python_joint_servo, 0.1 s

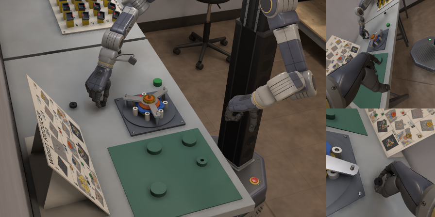R joints 38 50 -81 73 41 -50 13, 592 -129 16, 0 0 -100, 92 39 0, 13, tips 15 26 124, 16 65 125, 6 44 69, -10 40 61, -21 39 55. L joints 76 40 -48 92 74 -114 -77, 375 356 132, 0 0 -100, -26 97 0, 50, tips 15 -2 125, 15 -90 125, 6 -44 74, -10 -41 66, -21 -39 60. Torso joints 661. Base. Camera 1349 1070 1125, -52 -58 -63, -77 64 4
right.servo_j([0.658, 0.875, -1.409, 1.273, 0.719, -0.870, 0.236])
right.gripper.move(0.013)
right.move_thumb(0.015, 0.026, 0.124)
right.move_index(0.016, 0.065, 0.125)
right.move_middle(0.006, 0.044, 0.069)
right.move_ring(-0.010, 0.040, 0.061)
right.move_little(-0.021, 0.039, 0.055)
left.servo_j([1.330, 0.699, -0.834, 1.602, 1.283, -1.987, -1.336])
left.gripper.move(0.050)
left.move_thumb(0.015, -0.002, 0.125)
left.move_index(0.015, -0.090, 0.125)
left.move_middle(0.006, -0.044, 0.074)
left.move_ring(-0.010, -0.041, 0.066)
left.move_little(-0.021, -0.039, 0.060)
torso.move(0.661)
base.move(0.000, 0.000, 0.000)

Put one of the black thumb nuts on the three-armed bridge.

right.servo_j([0.675, 0.914, -1.397, 1.350, 0.750, -0.931, 0.238])
right.gripper.move(0.000)
right.move_thumb(0.016, 0.036, 0.122)
right.move_index(0.017, 0.055, 0.122)
right.move_middle(0.006, 0.044, 0.067)
right.move_ring(-0.010, 0.040, 0.059)
right.move_little(-0.020, 0.040, 0.054)
left.servo_j([1.330, 0.698, -0.833, 1.603, 1.284, -1.988, -1.336])
left.move_middle(0.007, -0.044, 0.074)
left.move_little(-0.022, -0.039, 0.059)
